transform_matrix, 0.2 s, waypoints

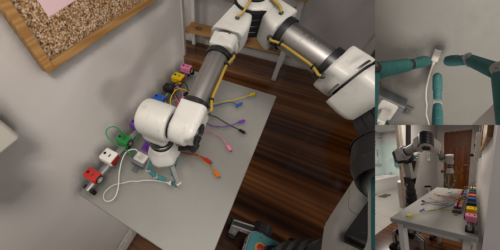R 480 -2 54, 0 2 -100, -4 100 2, 22, tips 0 -17 199, 15 9 199, -15 9 200. Base. Camera 277 201 681, 32 -53 -79, -88 -47 -4
matrix: -0.999 -0.044 -0.003 0.480 -0.044 0.999 0.024 -0.002 0.002 0.024 -1.000 0.054; gripper: 0.022; thumb: 0.000 -0.017 0.199; index: 0.015 0.009 0.199; middle: -0.015 0.009 0.200
base: 0.000 0.000 0.000

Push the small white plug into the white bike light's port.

matrix: -0.979 -0.203 0.000 0.481 -0.203 0.979 0.008 -0.001 -0.001 0.008 -1.000 0.039; thumb: 0.000 -0.018 0.199; index: 0.015 0.009 0.200
base: 0.000 0.001 0.000
